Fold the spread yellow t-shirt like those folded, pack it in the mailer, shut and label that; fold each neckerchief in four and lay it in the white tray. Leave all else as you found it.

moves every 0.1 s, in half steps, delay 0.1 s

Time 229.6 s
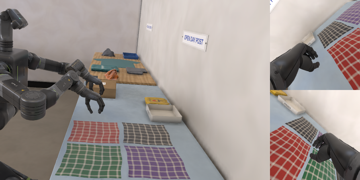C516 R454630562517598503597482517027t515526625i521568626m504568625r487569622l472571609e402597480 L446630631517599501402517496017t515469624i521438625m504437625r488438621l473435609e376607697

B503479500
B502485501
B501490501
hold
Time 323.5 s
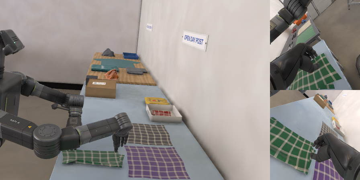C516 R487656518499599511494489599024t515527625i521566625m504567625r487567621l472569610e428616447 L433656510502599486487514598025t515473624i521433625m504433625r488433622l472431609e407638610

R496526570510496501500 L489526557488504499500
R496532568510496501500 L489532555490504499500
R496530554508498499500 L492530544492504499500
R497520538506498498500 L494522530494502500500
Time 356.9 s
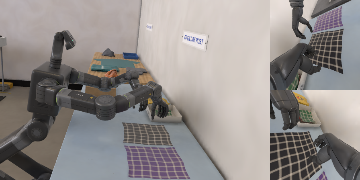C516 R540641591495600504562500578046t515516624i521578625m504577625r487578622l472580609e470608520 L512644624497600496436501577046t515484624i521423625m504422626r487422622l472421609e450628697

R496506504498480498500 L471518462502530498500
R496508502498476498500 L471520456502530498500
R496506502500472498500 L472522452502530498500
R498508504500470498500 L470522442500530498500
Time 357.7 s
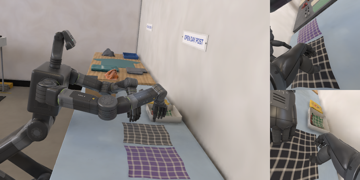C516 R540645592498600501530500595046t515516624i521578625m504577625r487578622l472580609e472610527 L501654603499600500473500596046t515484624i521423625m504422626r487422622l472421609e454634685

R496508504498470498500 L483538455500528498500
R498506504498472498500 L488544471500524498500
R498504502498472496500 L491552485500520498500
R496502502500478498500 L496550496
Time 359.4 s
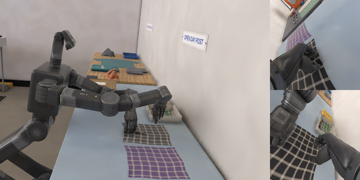C516 R540647593500600500501500600046t515516624i521578625m504577625r487578622l472580609e474609538 L499669594500600500493500600031t515477625i521430625m504431625r487431622l472428609e454641676

Lt500494499i500504500m500505500r500505500l500505500
Lt501493499i500504500m500505500r500505500l500506500
Lt501493499i500504500m500505500r500505500l500506500
Lt500496500i500504500m500505500r500505500l500506500
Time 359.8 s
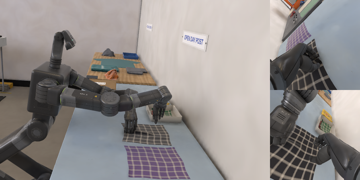C516 R540647593500600500501500600046t515516624i521578625m504577625r487578622l472580609e474609538 L499669594500600500493500600020t515472624i521435625m504438625r487438622l472434609e454641676

Lt500497500i500504500m500505500r500506500l500506500
Lt500497500i500504500m500505500r500506500l500506500
Lt500496500i500504500m500505500r500506500l501506500
Lt500495500i500504500m500505500r500506500l501506500
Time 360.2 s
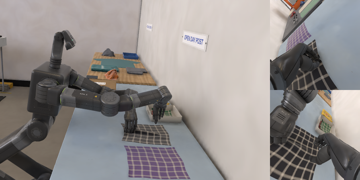C516 R540647593500600500501500600046t515516624i521578625m504577625r487578622l472580609e474609538 L499669594500600500494500600010t515467624i521440625m504444625r487445622l472442610e454641676

Lt500495500i500504500m500505500r500506500l500506500
Lt500494500i500504500m500505500l500505499
Lt500494500i500504501m500505500
Lt500493499i500504500
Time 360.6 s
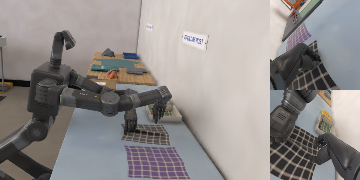C516 R540647593500600500501500600046t515516624i521578625m504577625r487578622l472580609e474609538 L499669594500600500493500600001t515464625i521446625m504450626r487452622l472450609e454641676

Lt500491499i500506499r500501500
Lt500492498i500504499
Lt501487496i500507498m500504498
Lt501485495i499508497
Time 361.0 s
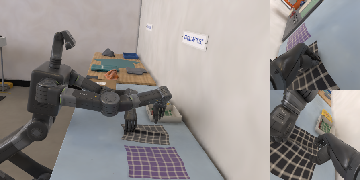C516 R540647593500600500501500600046t515516624i521578625m504577625r487578622l472580609e474609538 L499669594500600500493500600000t515463626i521448626m504451626r487453622l472451609e454640676

hold
hold
hold
R494502502500498500500 L490500501e499496508
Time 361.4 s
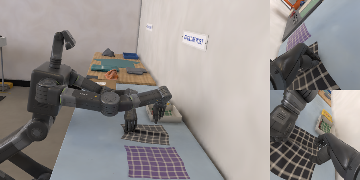C516 R540647593500600500501500600046t515516624i521578625m504577625r487578622l472580609e474609538 L499669594500600500494500600000t515463626i521448626m503452626r487453622l472451609e454640676

R492506503500496500500 L478494500t502480493i500510496m501506497
R486512503500494500500 L466490499500498500500t502473489i499514494m502508496
R484514505500494500500 L458488499500496500500t502473489
R480518504e499510486 L454490497
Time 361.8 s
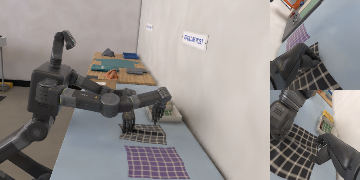C516 R539649593500600500497500600046t515516624i521578625m504577625r487578622l472580609e474610537 L495668594500600500493500600000t515462625i521448626m504451626r487453622l472451609e453640678

R481518507500496500500 L452494496
R482520505500496500500 L454496497
R481520507500494500500 L452498496
R479520506 L452498498500498500500
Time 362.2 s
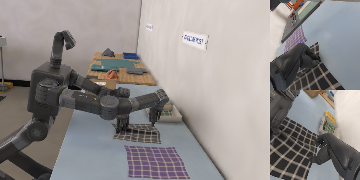C516 R536653594500600500495500600046t515516624i521578625m504577625r487578622l472580609e473613534 L486667593500600500492500600000t515462625i520448626m505451627r487453622l472451609e451642681

R479520508500496500500 L452498498
R477522508500496500500 L452498496
R479520508500496500500 L452498496
R483516507500496500500 L460498497500498502500
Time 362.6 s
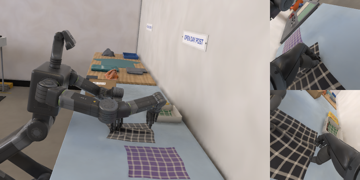C516 R532658596500600500492500600046t515516624i521578625m504577625r487578622l472580609e472616532 L476667592500600500491500600000t515462625i520448626m505451627r487453622l472451609e449644683

R488510505 L472498500
R492506503 L484498501
hold
L498498500
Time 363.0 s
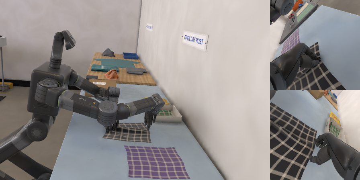C516 R530660596500600500490500600046t515516624i521578625m504577625r487578622l472580609e472619531 L471667592500600500490500599000t516462625i520448626m505451627r487453622l472451609e448646684

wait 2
R493502508500498500500
R491508515
R488518521500496500500
R488524521500496500500
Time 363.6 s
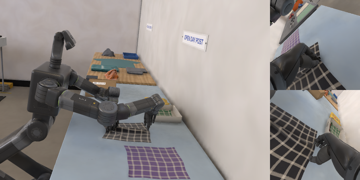C516 R529661598500600500489500599046t515516624i521578625m504577625r487578622l472580609e472619532 L471667592499600500490500600000t516462625i520448626m505451627r487453622l472451609e448646684

R491530517500496500500
R493530512
R494526506
R496518502
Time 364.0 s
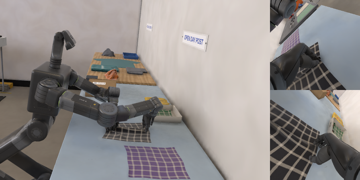C516 R528667601499600500487500599046t515516624i521578625m504577625r487578622l472580609e471622534 L471667592499600500490500600000t516462625i520448626m505451627r487453622l472451609e448646684

hold
R498502500
hold
hold
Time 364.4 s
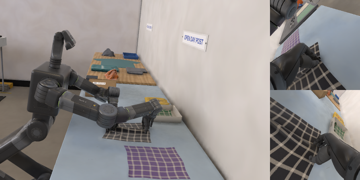C516 R527669601500600500487500599046t515516624i521578625m504577625r487578622l472580609e471623534 L471667592499600500490500600000t516462625i520448626m505451627r487453622l472451609e448646684

hold
Rt500502500r500498500l500499500
Rt500505500i500496500m500496500r500495500l500495500
Rr500494500
Rt500505500i500496500m500496500r500494500l500495500
Rt500504500i500496500m500496500r500494500l500495500
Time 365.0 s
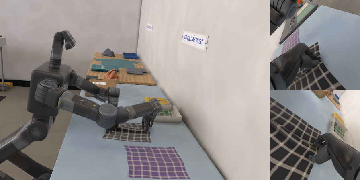C516 R527669601500600500487500599040t515519624i521574625m504574625r487572622l472575609e471623534 L471667592499600500490500600000t516462625i520448626m505451627r487453622l472451609e448646684

Rt500504500m500496500r500494500l500495500
Rt500504500i500497500m500496500r500494500l500495500
Rt500504500i500497500m500496500r500494500l500495500
Rt500505500i500497500m500496500r500494500l501495500
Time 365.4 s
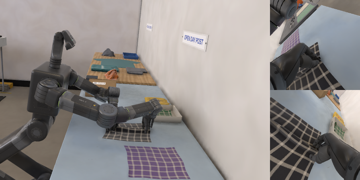C516 R527669601500600500487500599032t515522624i521570625m504569625r487565622l472569609e471623534 L471667592499600500490500600000t516462625i520448626m505451627r487453622l472451609e448646684

Rt500505500i500497500m500496500r500494500l501495500
Rt500505500i500497500m500496500r500494500l500495500
Rt500505500i500497501m500496501r500494500l500495500
Rt500506500i500497501m500496501r500494499l500495500
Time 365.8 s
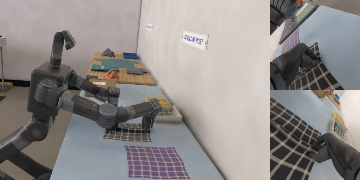C516 R527669601500600500487500599024t515526625i521566625m504564625r487557622l472562609e471623534 L471667592499600500490500600000t516462625i520448626m505451627r487453622l472451609e448646684

Rt500506500i500496500m500495500r500494499l500495500
Rt500506500i500494500m500494500r500494500l500495500
Rt500506500i500494500m500494500r500495500l500495500
Rt500506500i500494500m500495500l500495500
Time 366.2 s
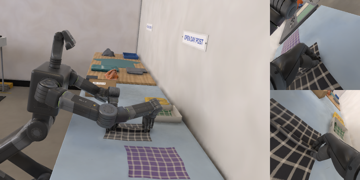C516 R527669602500600500487500599011t515533625i521561626m504557626r487550622l472556609e471623534 L471667592499600500490500600000t516462625i520448626m505451627r487453622l472451609e448646684

Rt500506500i500494500m500494500l500495500
Rt500506500i500494500m500495500l500495500
Rt500507500i500494500m500494500
R498504500t500508499i500493498
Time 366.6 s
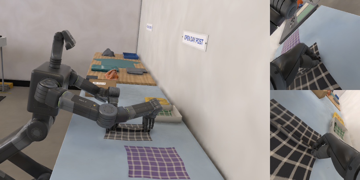C516 R527669602500600500487500599000t515538625i521554626m504551626r487547621l472550609e471623534 L471667592499600500490500600000t516462625i520448626m505451627r487453622l472451609e448646684

Rt501506498i500496499m500498499
Rt501511496i499493498m500496498
Rt501515495i499492497
Rm500496498
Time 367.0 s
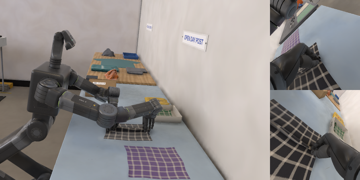C516 R527669602500600500487500599000t515538625i521553626m504550626r487547621l472549609e471623534 L471667592499600500490500600000t516462625i520448626m505451627r487453622l472451609e448646684

hold
hold
hold
R498490498t501516495i499491497m501495498 L498488500
R498476496t502522492i498487495m501493497 L498476500
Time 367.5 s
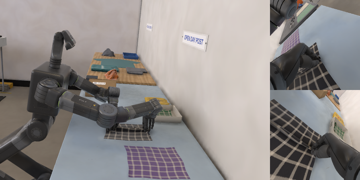C516 R527669602500600500487500599000t515539625i522553626m503550626r487547621l472549609e471623534 L471667592499600500490500600000t516462625i520448626m505451627r487453622l472451609e448646684

R498454494500502498500t502526489i498485494m501492496 L498462500
R497442492500504498500e503470484 L496452500
R497434490500504500500 L494446498500500498500
R497436490500504500500 L492444497
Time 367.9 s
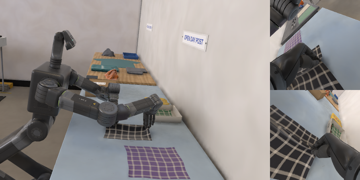C516 R528660600500600500489500599000t515540625i520553626m504550626r487547621l472549609e472620532 L471660592500600500490500599000t516462625i520448626m505451627r487453622l472451609e450643683

R497438490 L494444498
R497438490 L494442496
R495436488 L492442493
R493436485 L492440493
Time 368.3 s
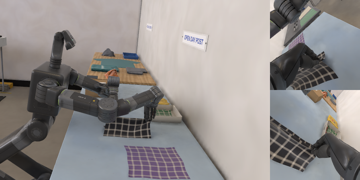C516 R527648598500600500490500599000t515540625i520553626m504550626r487547621l472549609e472614529 L470649591500600500490500600000t516462625i520448626m505451627r487453622l472451609e454637681

R493438483 L493438491
R493442485 L493440491
R493452487e500470494 L493450491
R495464492 L492462493
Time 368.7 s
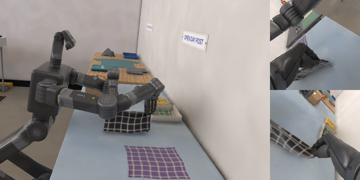C516 R526637595500600500490500599000t515540625i520553626m504550626r487547621l472549609e472609528 L469637589500600500490500600000t516462625i520448626m505451627r487453622l472451609e458630678

R496480496 L494480498
hold
L498498502
hold
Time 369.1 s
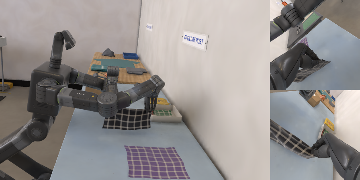C516 R526633594500600500490500599000t515540625i520553626m504550626r487547621l472549609e472606527 L469634588500600500490500600000t516462625i520448626m505451627r487453622l472451609e459627676

hold
hold
hold
hold
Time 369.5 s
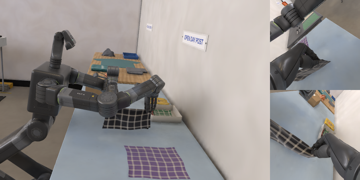C516 R526633594500600500490500599000t515540625i520553626m504550626r487547621l472549609e472606527 L469633588500600500490500600000t516462625i520448626m505451627r487453622l472451609e459627676

hold
hold
hold
hold
